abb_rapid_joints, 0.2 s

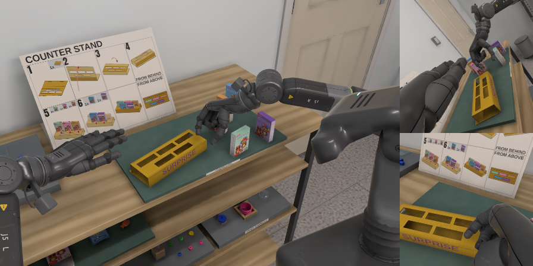R joints 108 26 -85 84 -88 50 -126, 601 50 94, -20 53 -82, 95 32 -2, 30, tips 15 15 124, 15 76 125, 6 44 75, -10 40 66, -21 39 59. L joints 62 74 -20 90 -51 76 133, 496 357 149, 23 -43 -87, -41 77 -49, 30, tips 55 -104 75, 27 -143 97, 4 -153 102, -17 -142 101, -40 -121 88. Torso joints 153. Base. Camera -110 377 697, 73 -32 -60, -40 -92 0
T_ROB_R: MoveAbsJ [108.3,25.8,-85.0,84.4,-88.0,50.0,-126.5], vmax, fine, tool0;
T_ROB_R: g_MoveTo 30.2;
T_ROB_R: Set_thumb [15.2,14.7,124.5];
T_ROB_R: Set_index [15.1,75.9,125.4];
T_ROB_R: Set_middle [6.5,43.9,74.6];
T_ROB_R: Set_ring [-9.9,40.4,66.1];
T_ROB_R: Set_little [-21.2,39.3,59.1];
T_ROB_L: MoveAbsJ [61.7,74.3,-20.3,90.3,-50.8,75.6,132.5], vmax, fine, tool0;
T_ROB_L: g_MoveTo 29.8;
T_ROB_L: Set_thumb [55.3,-103.6,74.7];
T_ROB_L: Set_index [27.1,-143.4,97.1];
T_ROB_L: Set_middle [4.4,-153.4,102.0];
T_ROB_L: Set_ring [-17.3,-141.8,101.5];
T_ROB_L: Set_little [-39.6,-121.0,87.8];
Set_torso [153.3];
Set_base [0.0,0.0,0.0];

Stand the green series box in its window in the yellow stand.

T_ROB_R: MoveAbsJ [106.0,35.3,-82.2,89.2,-81.9,48.3,-131.4], vmax, fine, tool0;
T_ROB_R: g_MoveTo 19.3;
T_ROB_R: Set_thumb [15.2,23.7,124.5];
T_ROB_R: Set_index [15.1,70.9,125.4];
T_ROB_R: Set_middle [6.5,44.0,74.7];
T_ROB_R: Set_ring [-9.9,40.5,66.6];
T_ROB_R: Set_little [-20.9,39.4,59.2];
T_ROB_L: g_MoveTo 29.7;
T_ROB_L: Set_index [27.0,-143.4,97.1];
T_ROB_L: Set_middle [4.4,-153.5,101.9];
T_ROB_L: Set_ring [-18.0,-145.0,97.3];
T_ROB_L: Set_little [-39.6,-120.0,87.8];
Set_base [0.0,0.1,0.0];
